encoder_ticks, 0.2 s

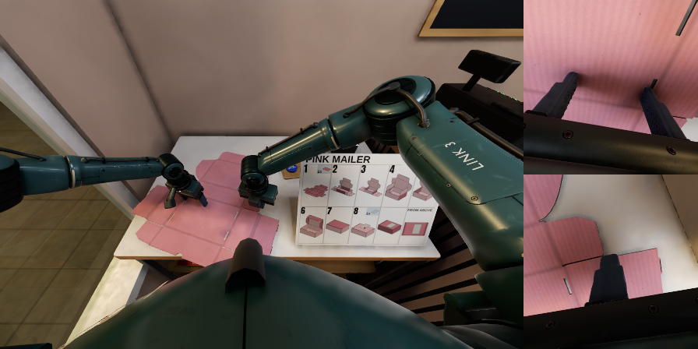R joints 95 5 -127 90 85 -59 110, 448 -26 60, 16 -10 -98, -39 -92 4, 0. L joints 82 39 -117 82 84 -51 24, 514 229 16, 12 -5 -99, 40 92 0, 79. Torso joints 448. Base. Head -4 47. Camera 105 -6 576, 69 -4 -73, -6 -100 0
3131,2104,603,3070,3017,1379,3298,0,2986,2486,716,2984,3009,1469,2325,79,448,0,0,2048,2007,2581

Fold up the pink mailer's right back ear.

3081,2097,604,3024,2923,1345,3313,0,2960,2481,724,2962,3003,1481,2311,80,447,0,0,2048,2007,2581
